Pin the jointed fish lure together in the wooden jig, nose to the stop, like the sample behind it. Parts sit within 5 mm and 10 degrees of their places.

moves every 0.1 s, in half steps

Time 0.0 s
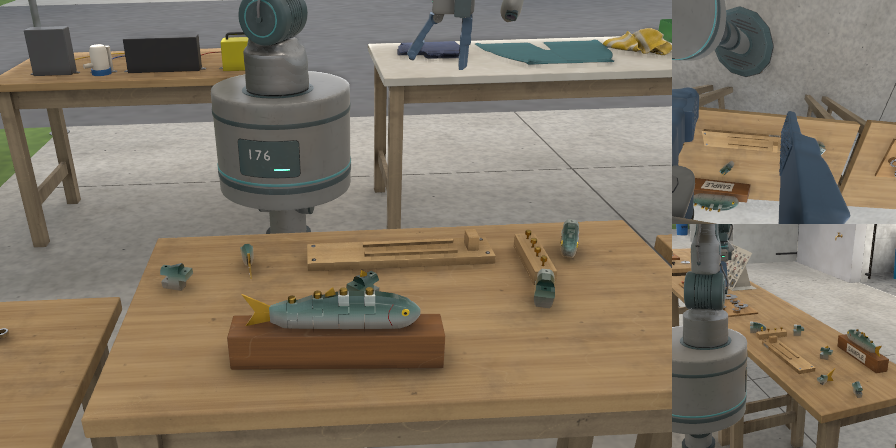C526 R564583603500600500599500486090e493463635

R497498503
B499505500
B497517500
B493533500
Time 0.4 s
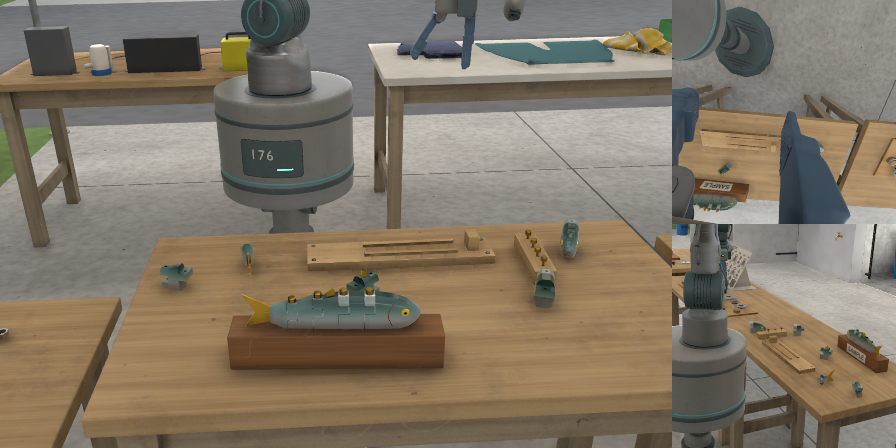C526 R568583603501600500599499486090e496463635

B491546500
R508500503 B489552500
B490551500
B492542499
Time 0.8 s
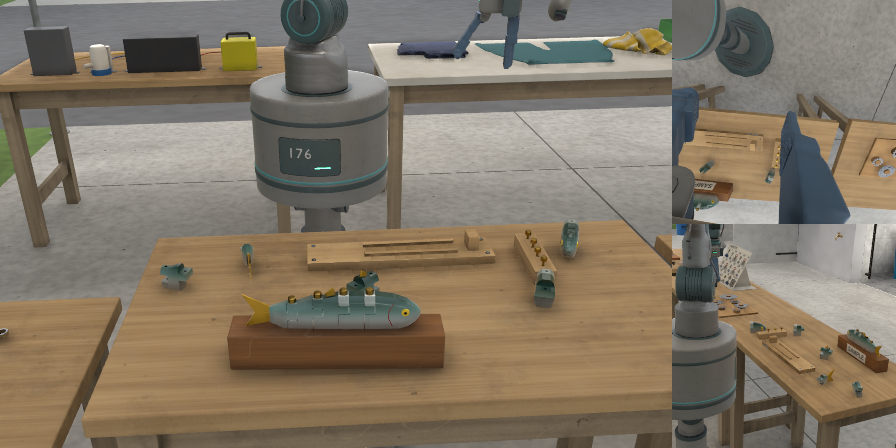C526 R588584604500600500599500486090e517463636

B495527499
hold
hold
hold
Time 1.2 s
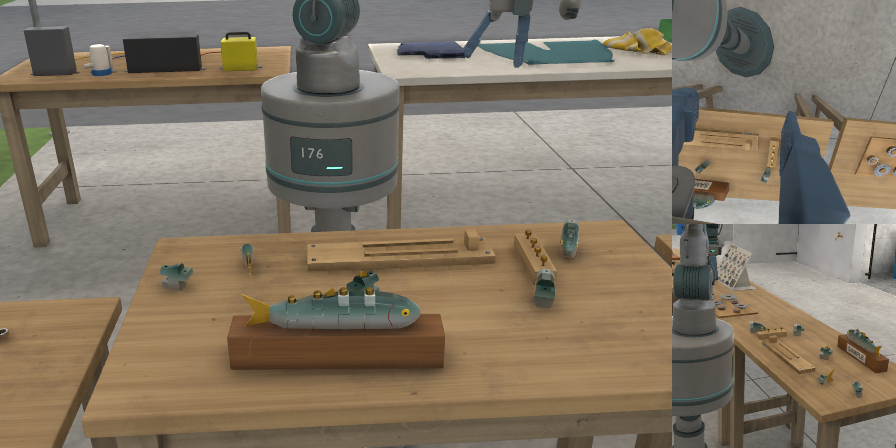C526 R593583605501600500599499486090e523463637

hold
hold
hold
hold
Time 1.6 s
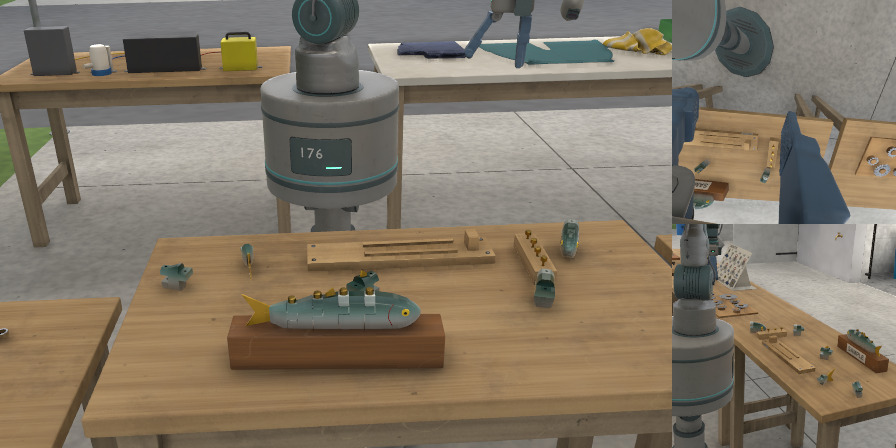C526 R595583604500600500599500486090e524463636

hold
hold
hold
R503498492500500500460
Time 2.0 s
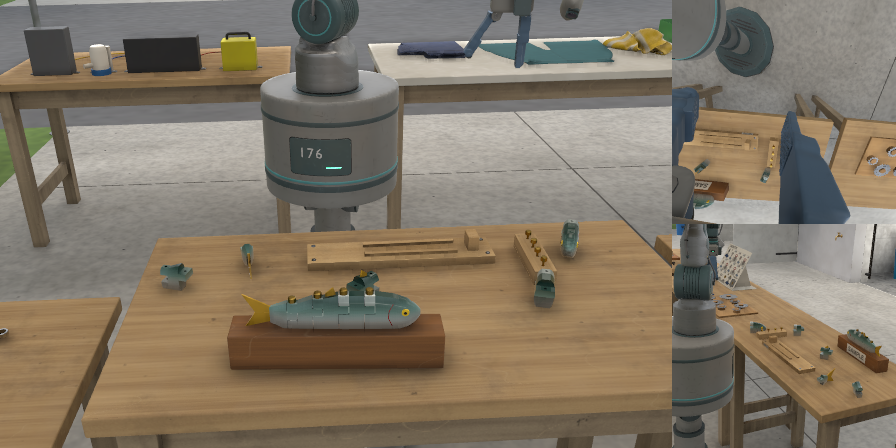C526 R594583604500600500599500486090e524463636

R508504476500502500500
R517526451500504500500
R524552430500506500500
R530570416500508500500
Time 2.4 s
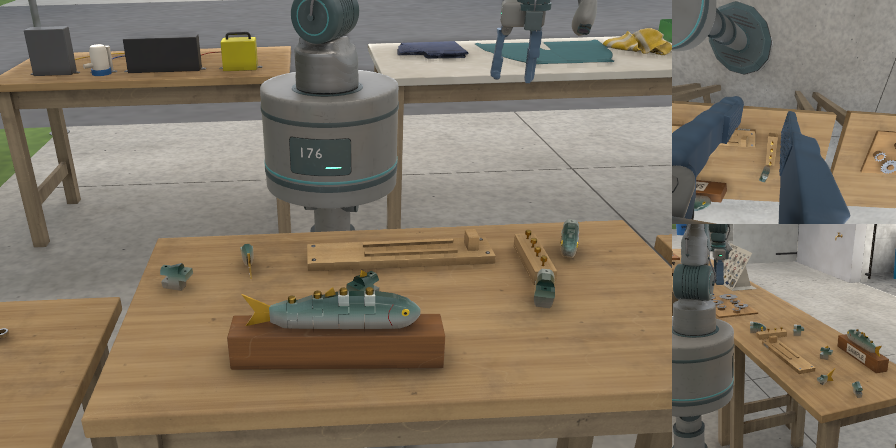C526 R599591593500600501598500483050e531467630

R532578409499508499500
R532580409497508500500
R532580409497508500500
R532580409499508499500
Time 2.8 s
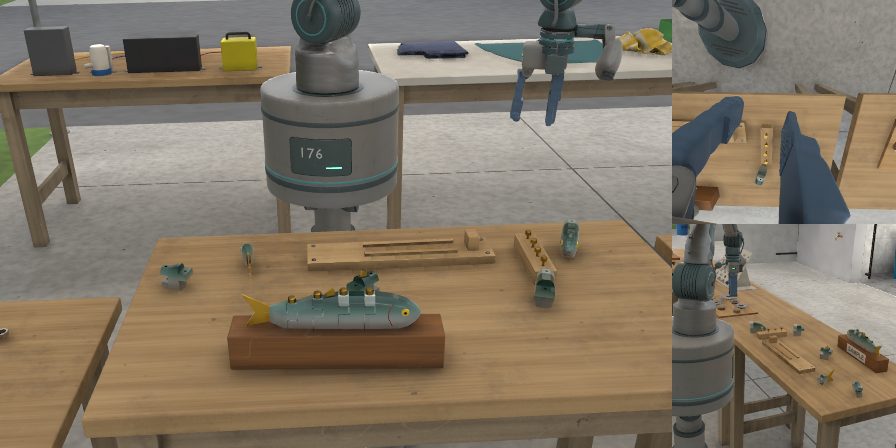C526 R606608573499600501597501477050e545479615

R533580407497508497500
R533578407497508497500
R535578409499508499500
R532578412497508500500
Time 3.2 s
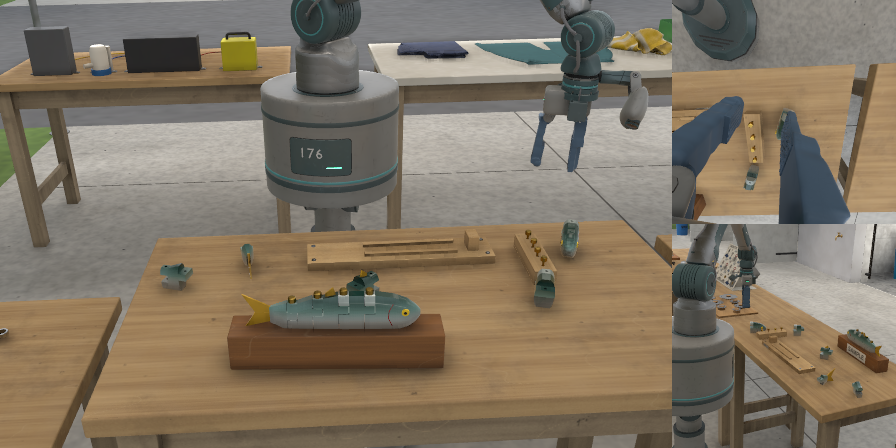C526 R613625553500600501596501471050e556496600

R530578416497508500500
R523572434
R515562455497504497500
R506544480
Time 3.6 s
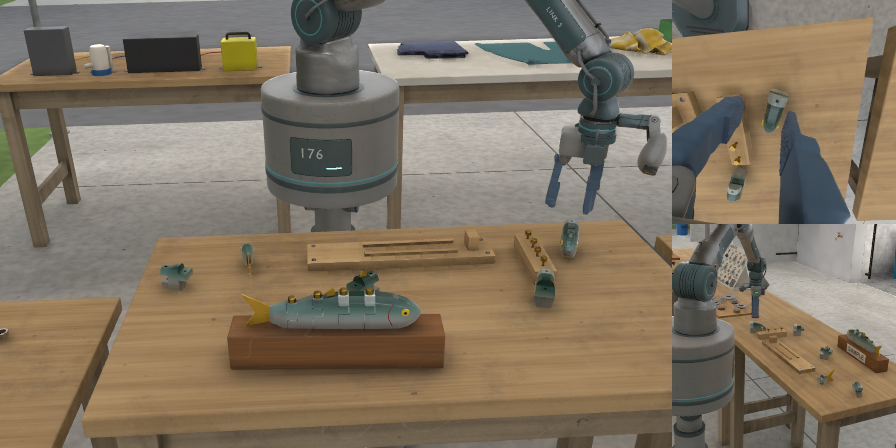C526 R617639541499600501595501468050e562513590

R503528497
R500512503
hold
hold
hold
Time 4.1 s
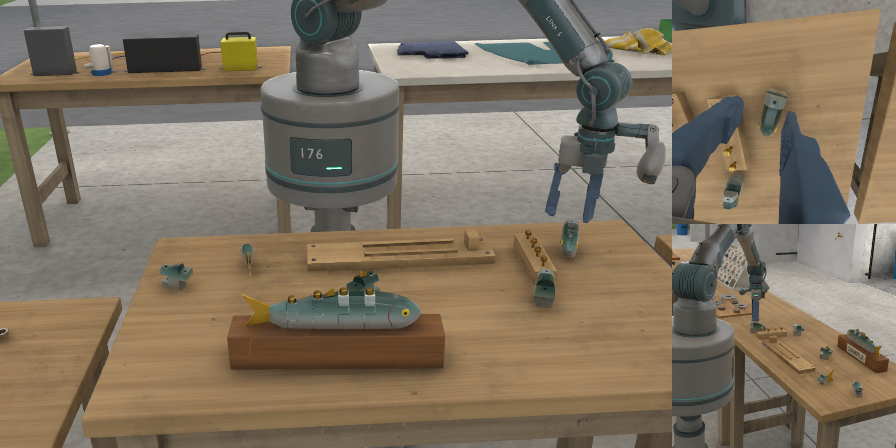C526 R617643541500600500595500468050e563516589

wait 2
R498494504
hold
R498494504
hold
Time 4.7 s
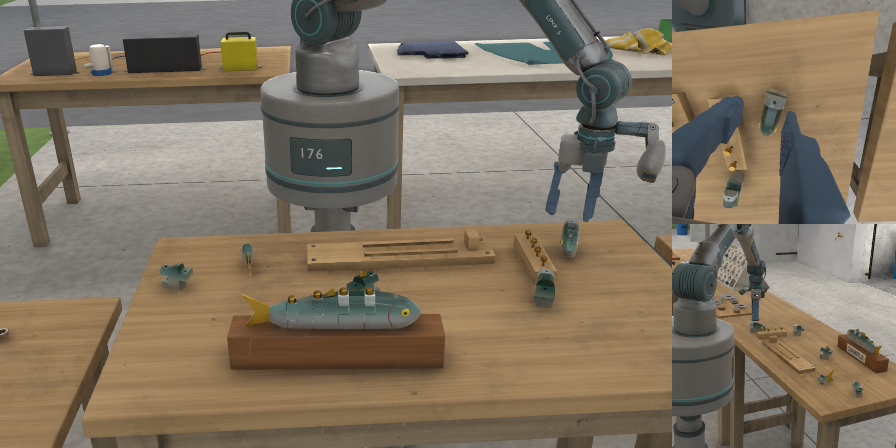C526 R618643541500600500595500468050e563516589

hold
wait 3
R499510501
R497524500
R497542500
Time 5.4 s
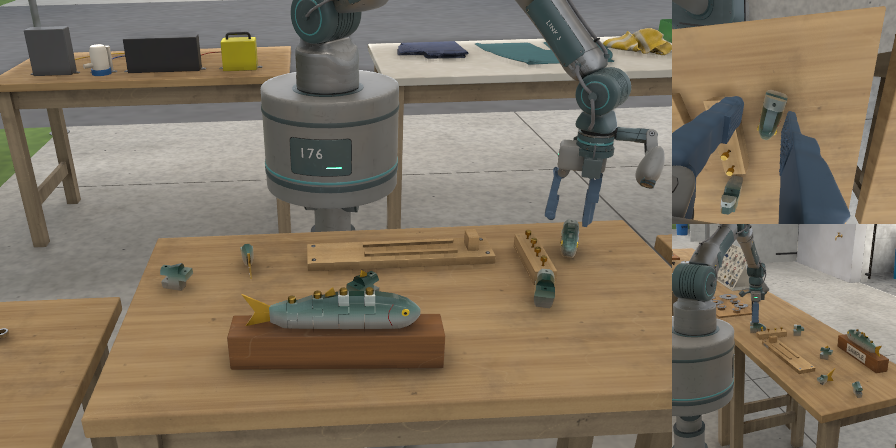C526 R618646541500600500595500468050e564517589

R499550501
R497550503
R497540503
R497526503
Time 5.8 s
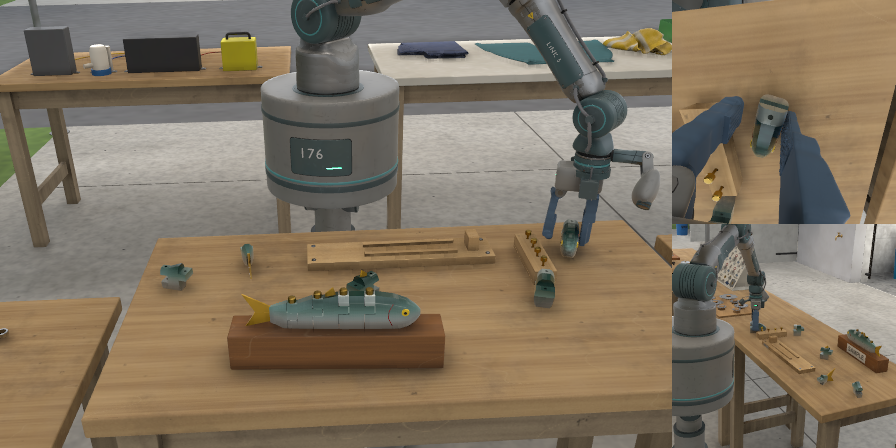C526 R617657541500600500595500468050e566524587

R499514501
hold
R500498503
R498498504500500500475
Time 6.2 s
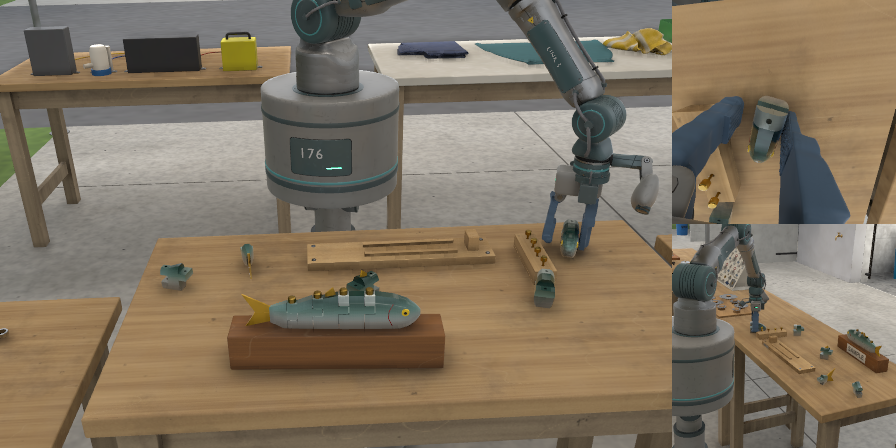C526 R617658541500600500595500468050e566526586

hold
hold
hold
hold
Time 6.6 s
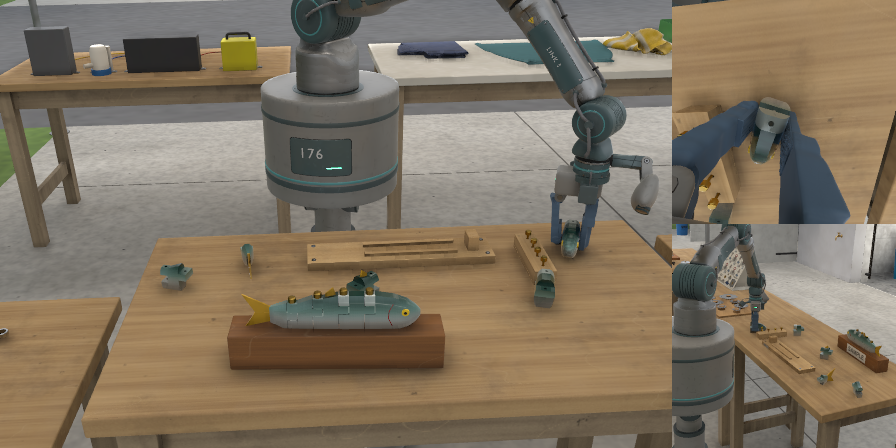C526 R617658541500600500595500468032e566526586

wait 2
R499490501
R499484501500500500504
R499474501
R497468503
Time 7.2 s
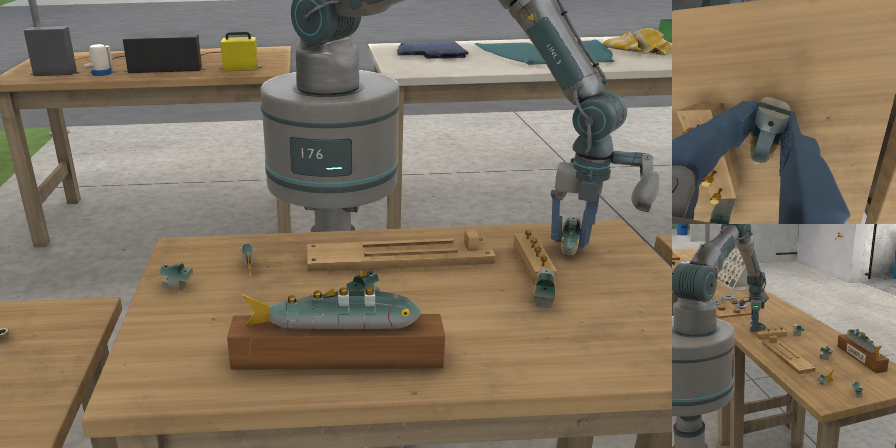C526 R617657541500600500595500468032e566525587

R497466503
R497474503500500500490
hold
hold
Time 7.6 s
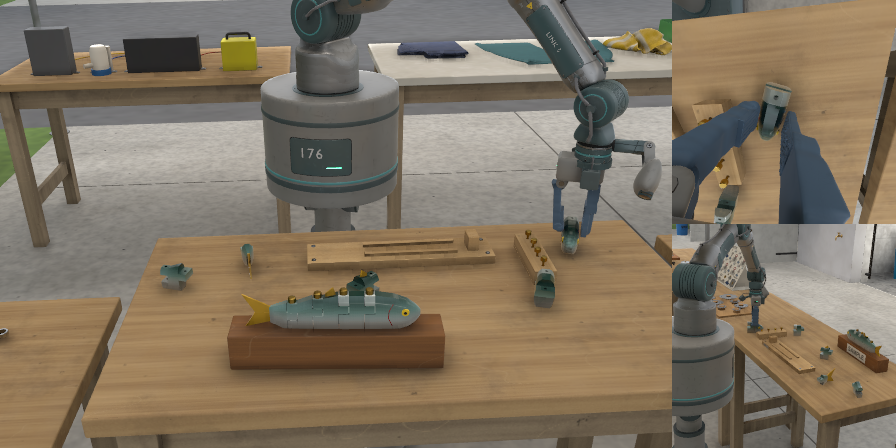C526 R617651541500600500595500468025e565521588

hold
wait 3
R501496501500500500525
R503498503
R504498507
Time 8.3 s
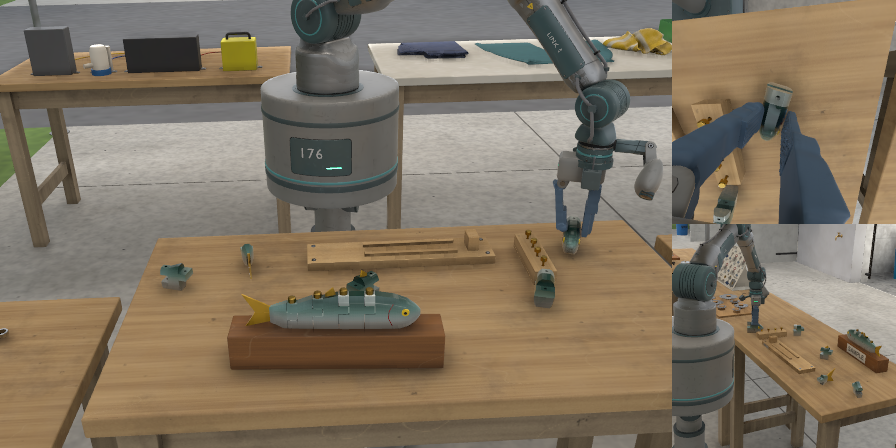C526 R618651541500600500595500468034e565522587

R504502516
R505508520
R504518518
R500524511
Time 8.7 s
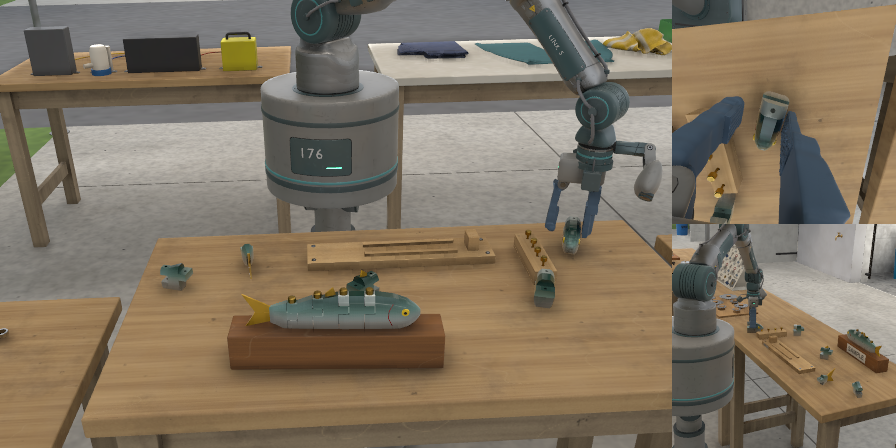C526 R619653544500600500595500468049e567523589

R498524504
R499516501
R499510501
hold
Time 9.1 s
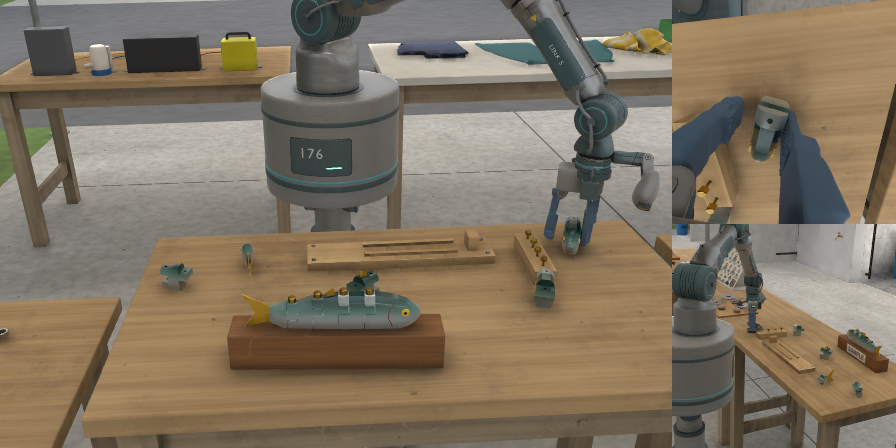C526 R619658544500600500595500468049e568526588

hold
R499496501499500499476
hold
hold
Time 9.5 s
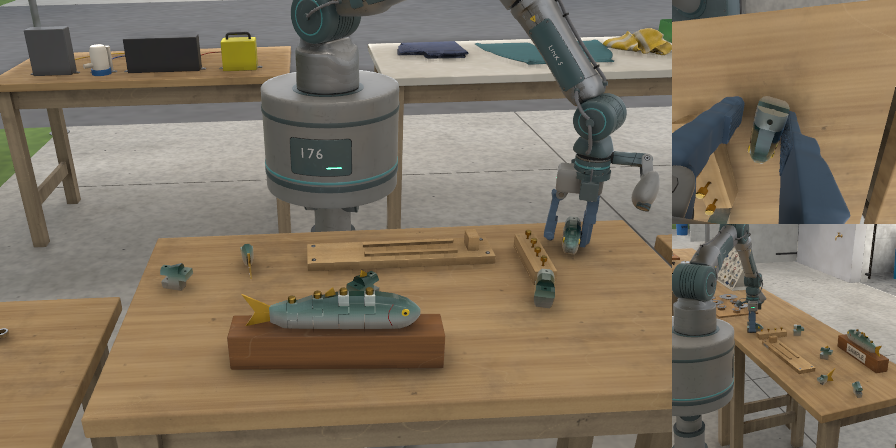C526 R619658544500600500595499468049e567525588

hold
hold
hold
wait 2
R498496504
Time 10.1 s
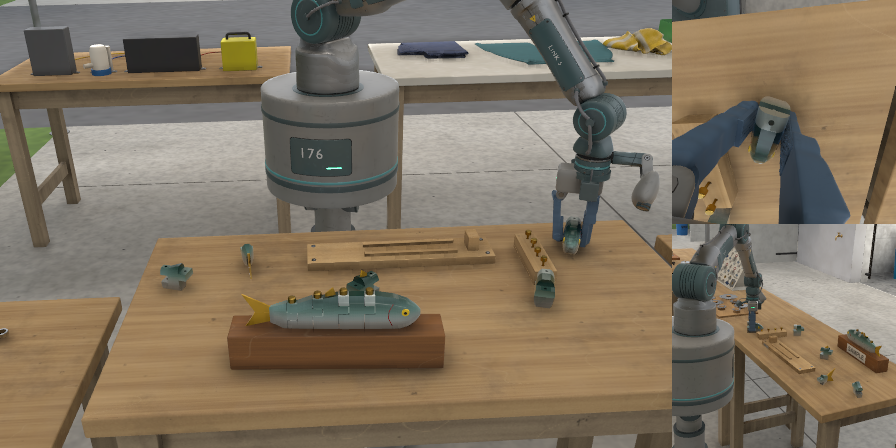C526 R619658544500600500595500468032e567525588

R498490504
R497484503
R499474501
R499468501
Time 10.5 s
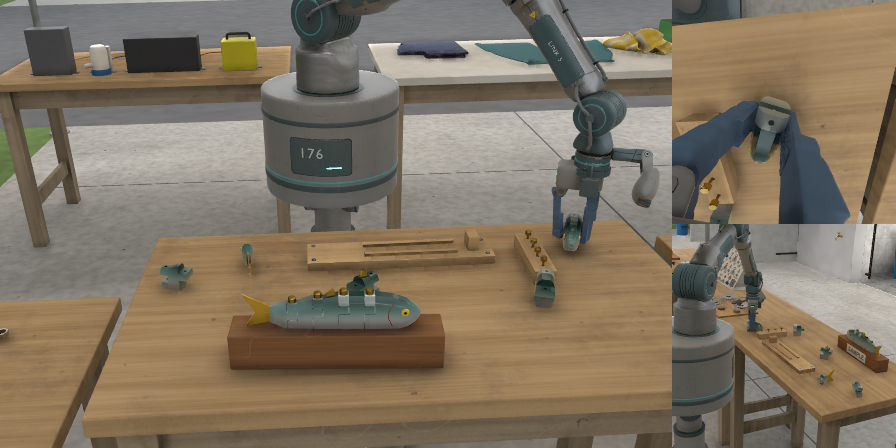C526 R619656544501600500595499468032e567523589

R499468501
R499474501
hold
R497494503
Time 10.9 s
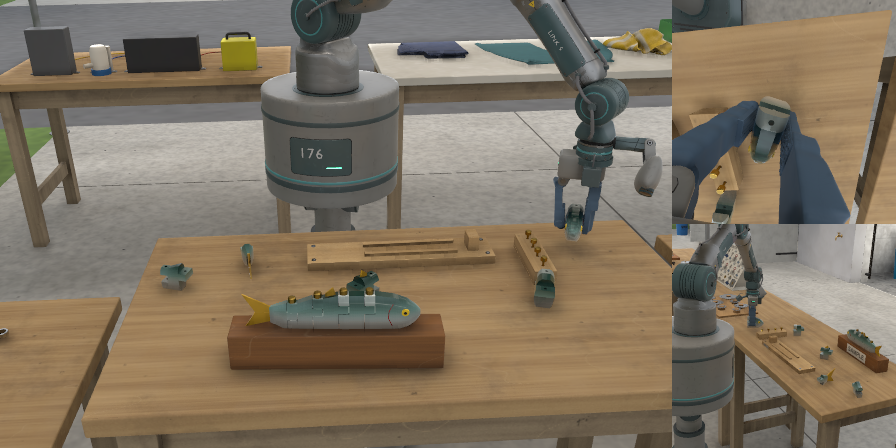C526 R619651544501600500595499468032e566520589

hold
hold
R491480503500494500500
R479466501500484500500
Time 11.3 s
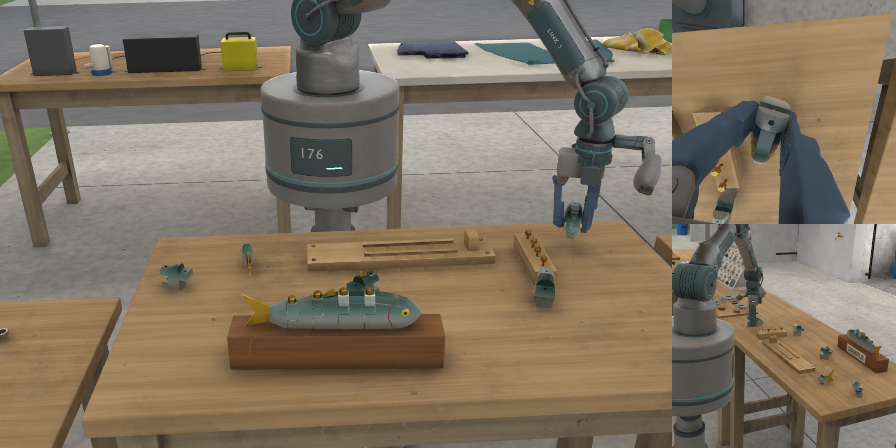C526 R618649544500600500596499471032e566519589

R442458500500458500500
R402464499501430501500
R377474498501410501500
R367484497501400501500
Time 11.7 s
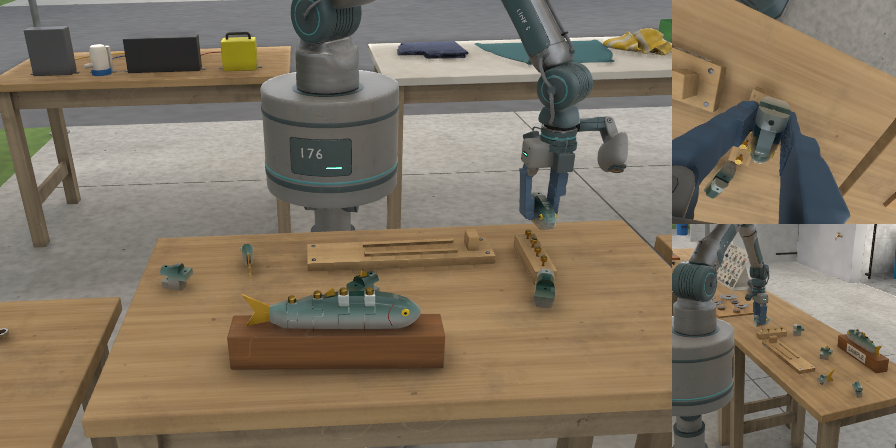C526 R601643543501600500599499514032e556507589

R363488498501398501500
R363488498501396501500
R363488498500396500500
R364488497500398500500
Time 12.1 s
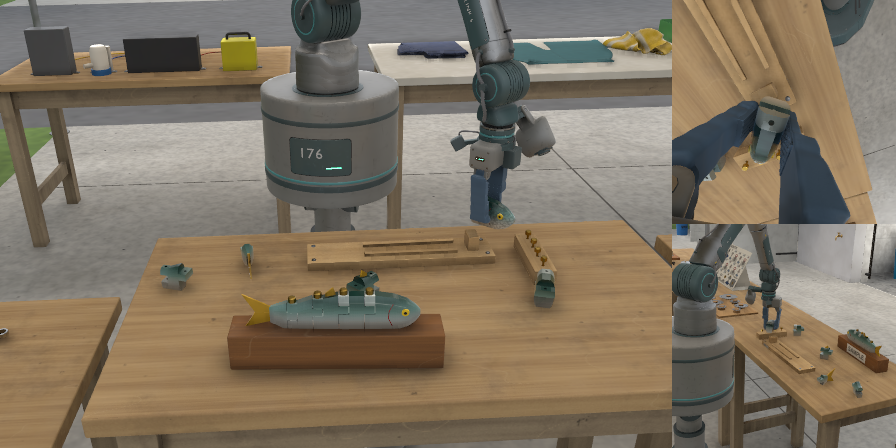C526 R570641543501600500556499583032e542497585

R364490497499400501500
R373498497500404503500
R404520498500426503500
R441540499500454503500
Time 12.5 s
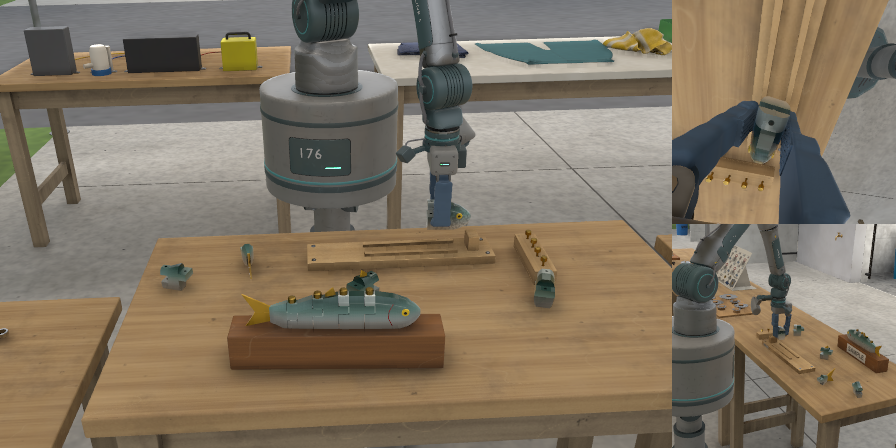C526 R547643542501600500500500600032e528492581

R473544501500478503500
R491532503
R498514504
hold
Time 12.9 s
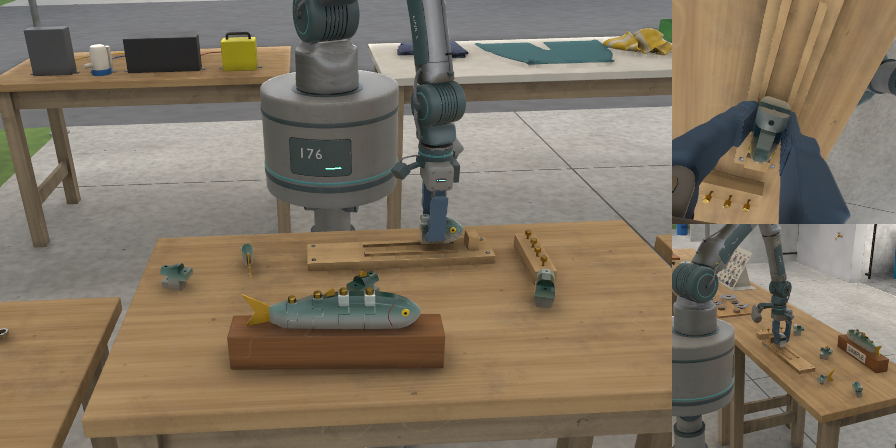C526 R545650542500600500494500600032e529497577

R499496501
hold
hold
hold
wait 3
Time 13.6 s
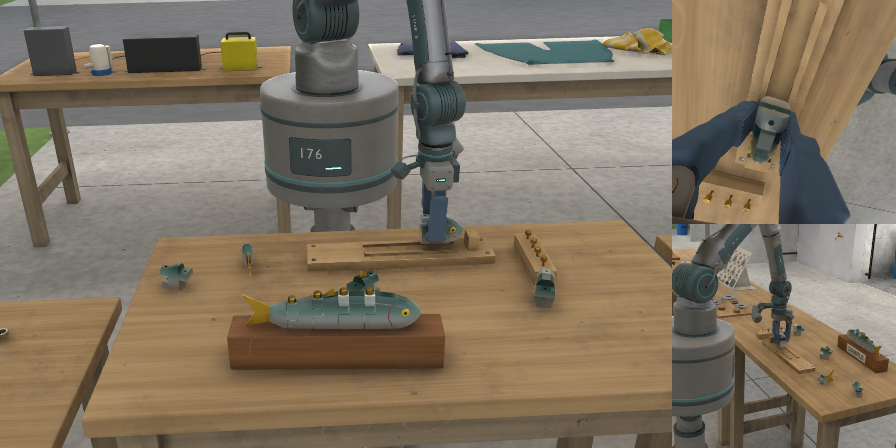C526 R545649542500600500494500600032e529497577

R503506503499498499500
R506514503
R506516503
R504512502
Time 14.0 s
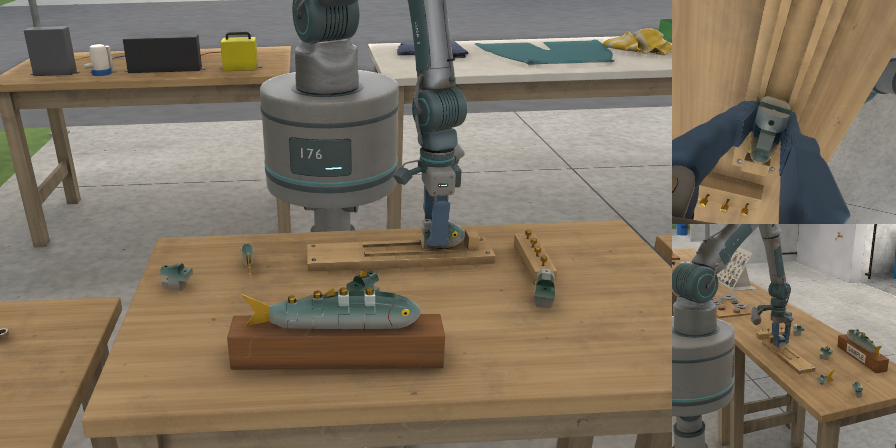C526 R546652542500600500493500600032e530499576

R503508500
R501502501
R501500501
R503500503
